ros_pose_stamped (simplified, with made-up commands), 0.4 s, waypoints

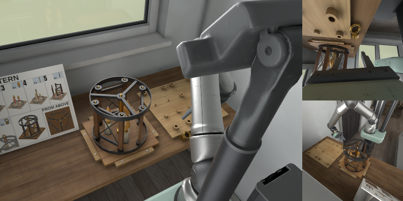R 378 -220 861, 2 79 -62, -99 -8 -14, 53. Camera -203 416 1719, 60 -44 -67, -51 -85 10
pose: {position: {x: 0.3780, y: -0.2201, z: 0.8608}, orientation: {x: -0.683, y: 0.586, z: 0.274, w: 0.340}}
gripper: {position: 0.0528}

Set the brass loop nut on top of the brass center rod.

pose: {position: {x: 0.3730, y: -0.2275, z: 0.8253}, orientation: {x: -0.684, y: 0.586, z: 0.273, w: 0.338}}
